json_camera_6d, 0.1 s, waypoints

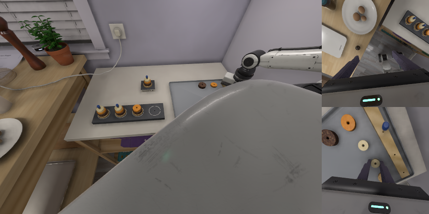R 365 -30 646, 0 60 80, 82 46 -35, 34. L -419 97 178, 0 60 80, 74 -54 40, 128. Base. Head -42 53. Camera 517, 0 -60 -80
{"right": {"position": [0.365, -0.030, 0.646], "rotation": [0.579, -0.648, 0.494, 0.815, 0.462, -0.349], "gripper": 0.034}, "left": {"position": [-0.419, 0.097, 0.178], "rotation": [-0.670, -0.593, 0.447, 0.742, -0.536, 0.402], "gripper": 0.128}, "base": [0.000, 0.000, 0.000], "head": [-0.733, 0.925]}

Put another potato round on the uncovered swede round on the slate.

{"right": {"position": [0.342, -0.051, 0.615], "rotation": [0.569, -0.656, 0.496, 0.822, 0.454, -0.343], "gripper": 0.032}, "left": {"position": [-0.419, 0.097, 0.178], "rotation": [-0.670, -0.592, 0.447, 0.742, -0.536, 0.402], "gripper": 0.128}, "base": [0.000, 0.000, 0.000], "head": [-0.731, 0.925]}
